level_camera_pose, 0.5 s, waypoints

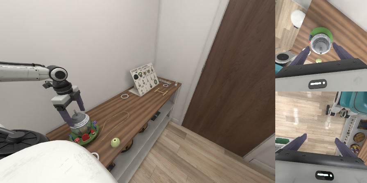R 378 211 -113, 0 100 0, -77 0 64, 128. L -347 400 373, -1 100 0, 0 0 100, 104. Base. Head 40 32. Camera 588, 0 53 85, 100 0 0
R595553222500600500423500564128 L413600343499600500500500600104 B500500500 E500500

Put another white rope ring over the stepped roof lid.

L413582345500600499497501600104
